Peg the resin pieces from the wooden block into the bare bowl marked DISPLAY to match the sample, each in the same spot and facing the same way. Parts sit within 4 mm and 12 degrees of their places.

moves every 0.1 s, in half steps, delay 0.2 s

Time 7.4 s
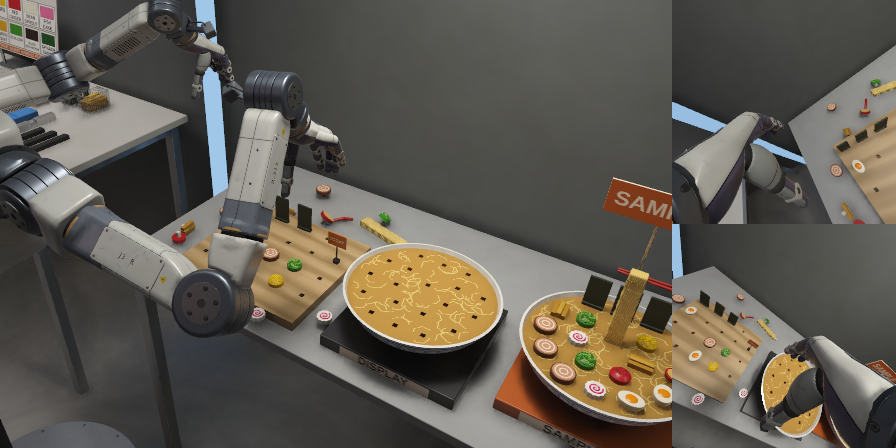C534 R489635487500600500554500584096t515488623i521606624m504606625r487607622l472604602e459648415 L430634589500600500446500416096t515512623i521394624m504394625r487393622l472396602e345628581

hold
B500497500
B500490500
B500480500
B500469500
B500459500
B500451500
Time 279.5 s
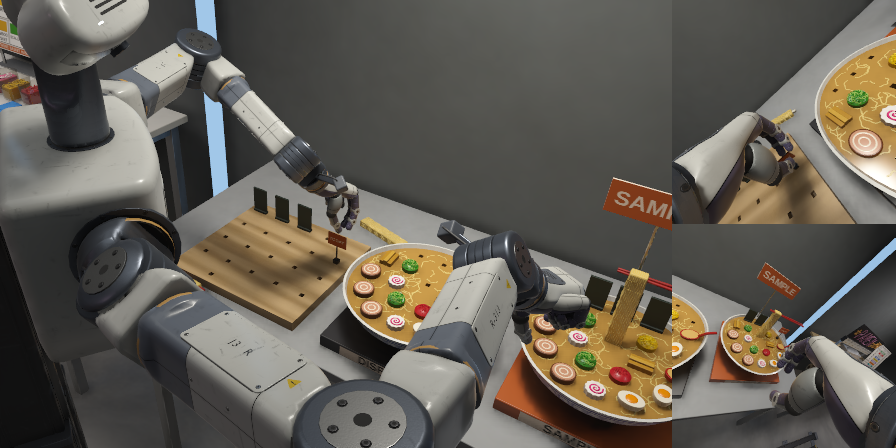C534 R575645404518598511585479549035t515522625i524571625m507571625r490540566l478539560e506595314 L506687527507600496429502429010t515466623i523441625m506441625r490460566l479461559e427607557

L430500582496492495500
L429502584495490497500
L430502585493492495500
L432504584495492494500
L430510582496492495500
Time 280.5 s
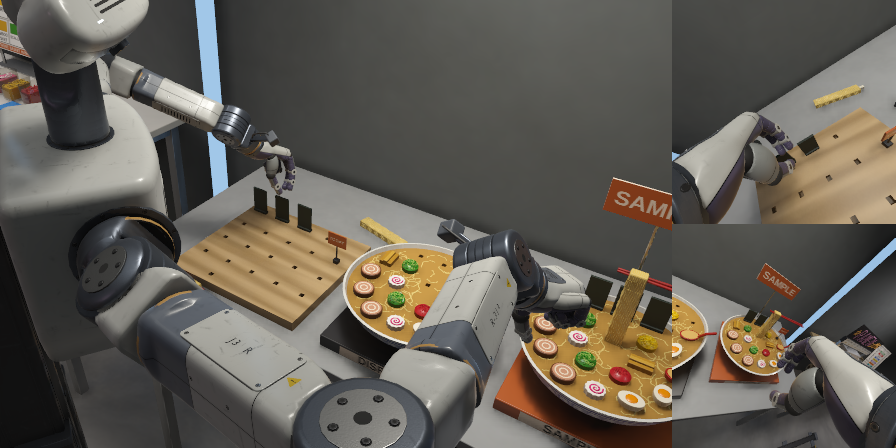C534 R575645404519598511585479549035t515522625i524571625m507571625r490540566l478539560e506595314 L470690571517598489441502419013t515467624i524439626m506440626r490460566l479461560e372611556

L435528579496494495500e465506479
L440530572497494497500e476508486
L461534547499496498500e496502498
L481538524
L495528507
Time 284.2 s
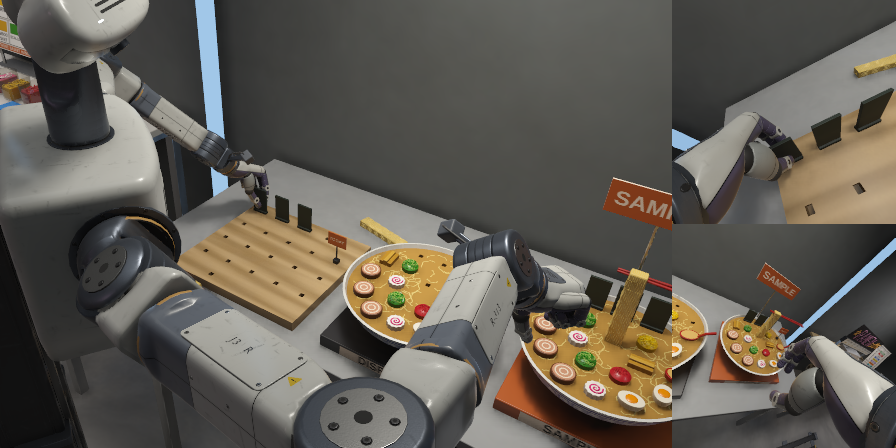C534 R575645404519598511585479549035t515522625i524571625m507571625r490540566l478539560e506595314 L454715591522597487446501416000t515461624i524446625m505446625r490460562l479460556e373613557

Lr500499497l500499498
hold
L500490500
L501472502r499499498l500499498
L503452500
L503432497
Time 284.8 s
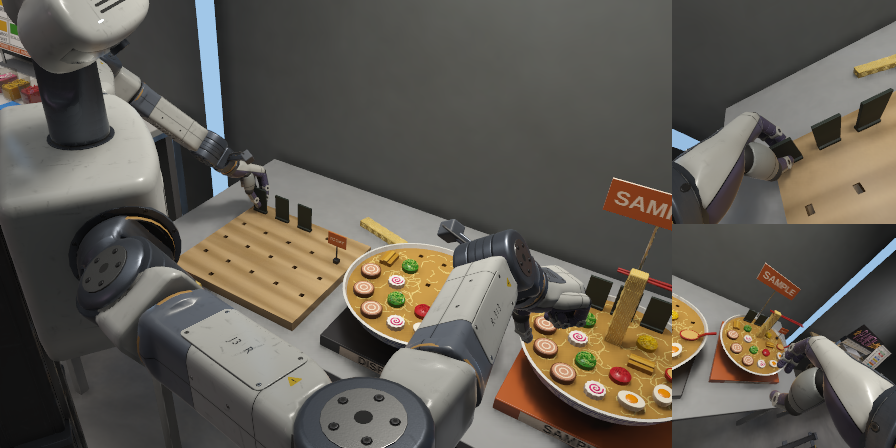C534 R575645404519598511585479549035t515522625i524571625m507571625r490540566l478539560e506595314 L455714591522597487446501416000t514461624i524446625m505446625r490459558l479459553e373613557

L505414493r500498499
L511398491e454492478
Re498494501 L521392485e468490482
L532396476e482494491
L548412464
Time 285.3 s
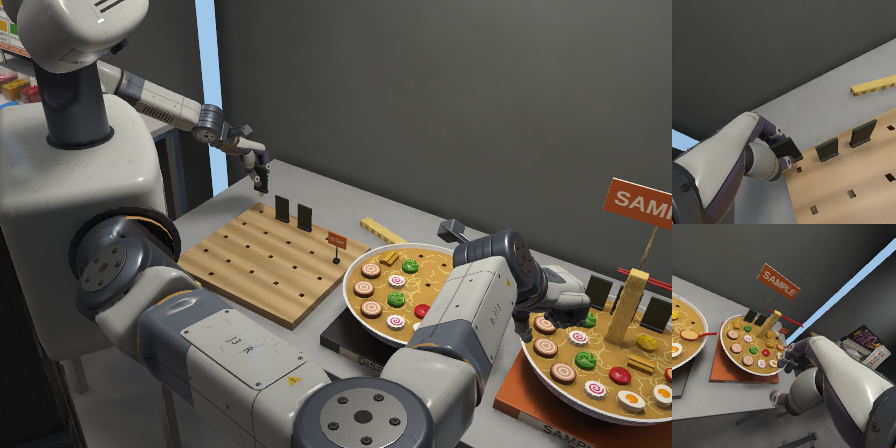C534 R575645404519598511585479549035t515522625i524571625m507571625r490540566l478539560e506594314 L456695590522597487447501415000t514461624i524446625m505446625r490457556l478458551e362612552

L570424453
L581452442502500499500
L590474437
L593490434
L594498431
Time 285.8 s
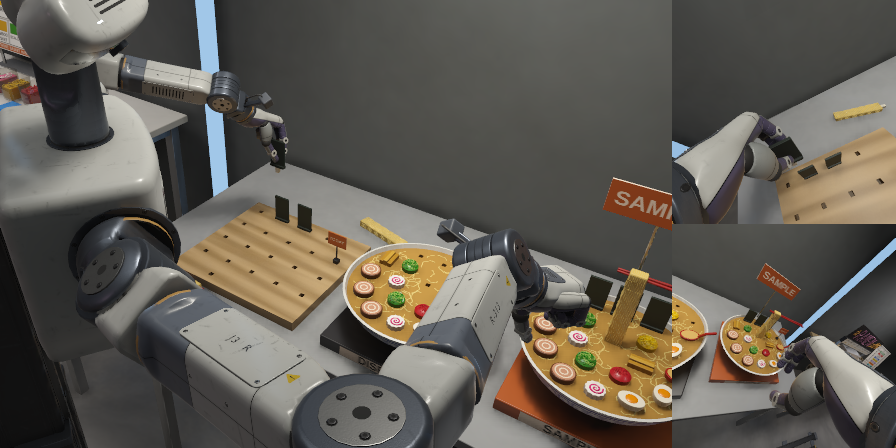C534 R575645404519598511585479549035t515522625i524571625m507571625r490540566l478539560e506594314 L470674579522597488447502415000t514461624i524446625m505446625r490457556l478458551e365610554

L592500433500500497500e595494528
Re500508497 L592500433e605490521
L592498433502500499500t501479491
L592500433
L594500431502500499500
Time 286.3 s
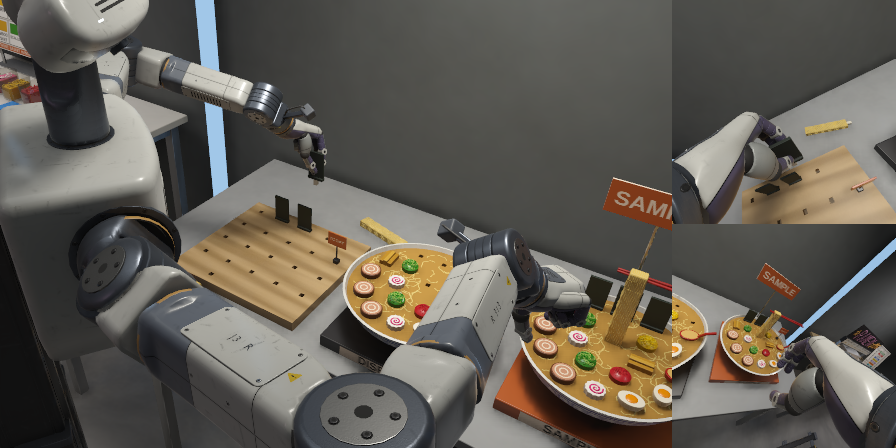C534 R575645404519598510585479549035t515522625i524571625m507571625r490540566l478539560e506594314 L494672562524596488447503415000t514461624i524446625m505446625r490457556l478458551e389609561

L592500433e613500493
L592500430502500499500e615496483
L592498433e612498476
L592500433e608502468
L592502433502500499500e608502461
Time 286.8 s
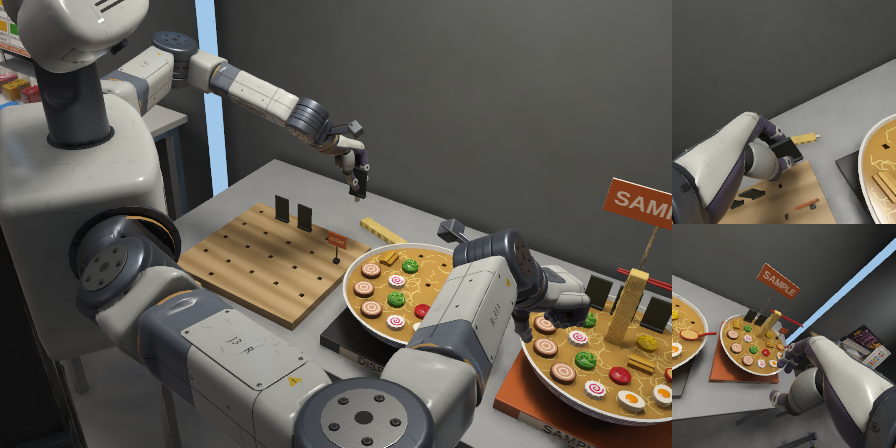C534 R575645404519598510585479549035t515522625i524571625m507571625r490540566l478539560e506595314 L519672544524596489447504415000t514461624i524447625m505446625r490457556l478458551e419609560

L591504431
L591506431502498499500
L592510433
L591512434502500499500e588516434
L591516434e587512426
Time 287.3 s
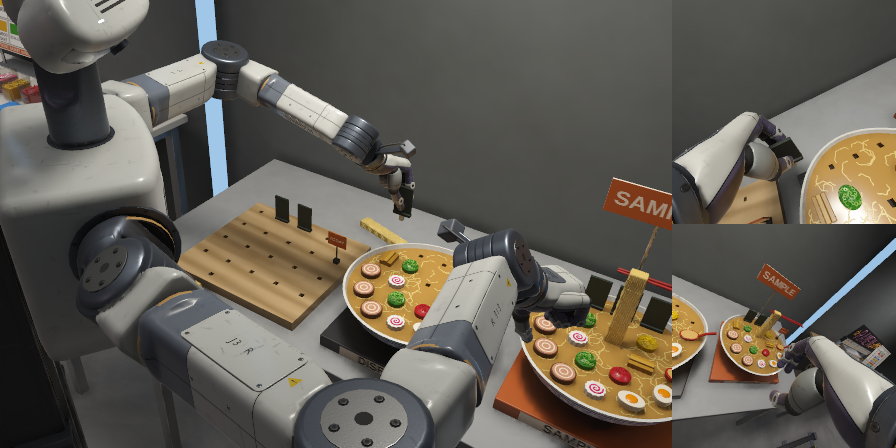C534 R575645404519598510585479549035t515522625i524571625m507571625r490540566l478539560e506595314 L543673526524597490447505415000t514461624i524447625m505446625r490457556l478458551e446610549

Re500502500 L589518432e582516420
L588522434e577524411
L584520439502500496500e566522410
L565532453
L535538474
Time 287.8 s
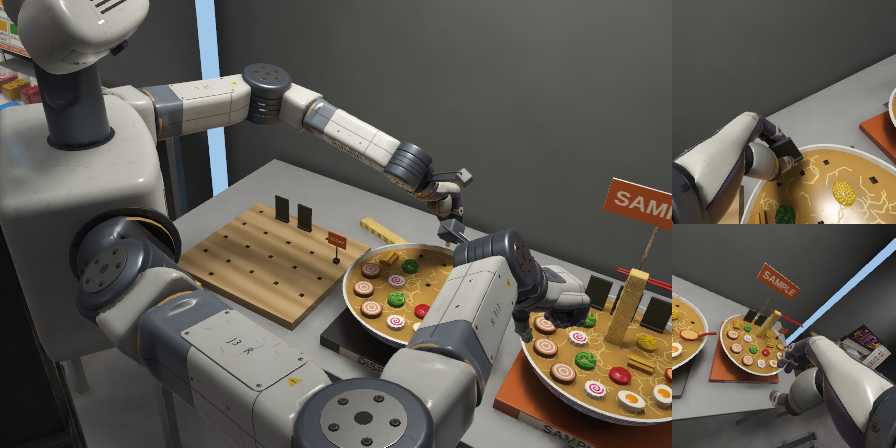C534 R575644404519598511585479549035t515522625i524571625m507571625r490540566l478539560e506595314 L567677509524597491447505415000t514461624i524447625m505446625r490457556l478458551e468615528

L511534494
L501518502
hold
Li497512495
hold
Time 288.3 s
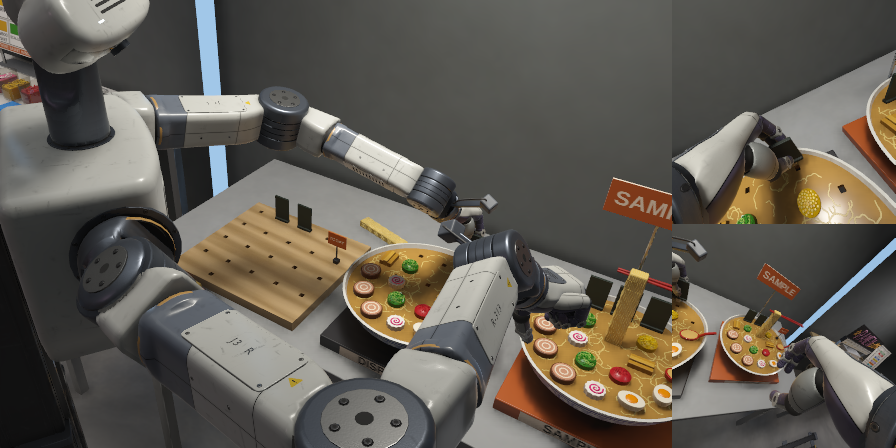C534 R575645404519598511585479549035t515522625i524571625m507571625r490540566l478539560e506595314 L576685502526596491447507415000t514461624i524447625m505446625r490457556l478458551e475621517

hold
L500504503498498501500
L500506503498500504500
L502508499498500504500
L500508497497500503500
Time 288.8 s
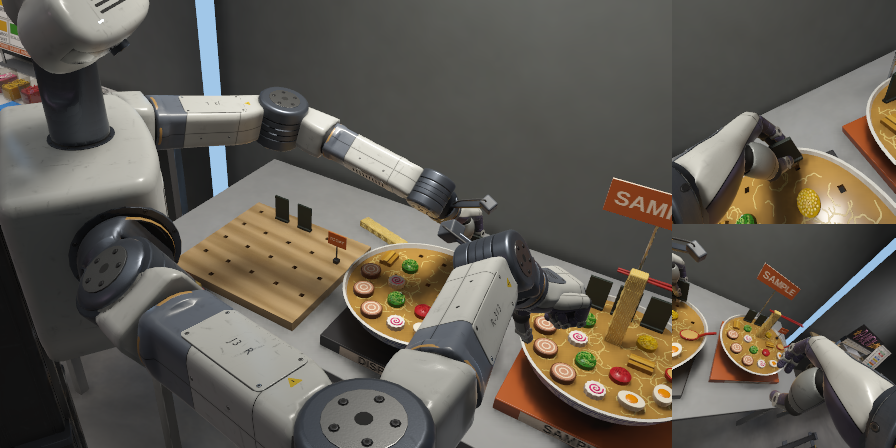C534 R575645404518598511585479549035t515522625i524571625m507571625r490540566l478539560e506595314 L576685502526596491448506415000t514461624i523447625m505446625r490457556l478458551e475621517

L500510497497500503500
L500510500497500503500
L500508500
L500506500498500501500
L500506500
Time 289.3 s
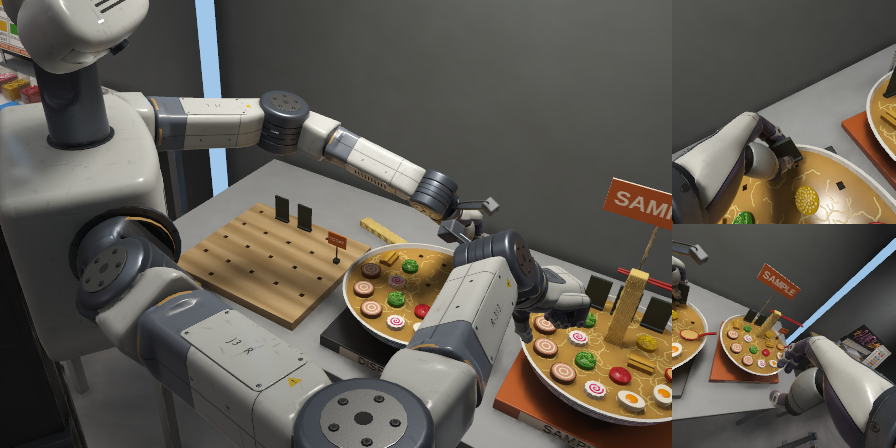C534 R575645404519598511585479549035t515522625i524571625m507571625r490540566l478539560e506595314 L576688502523597489447503415000t514461624i523447625m505446625r490457556l478458551e476622515

L500506500
L500506500
L500506500t501480492
L500508500
L500508500
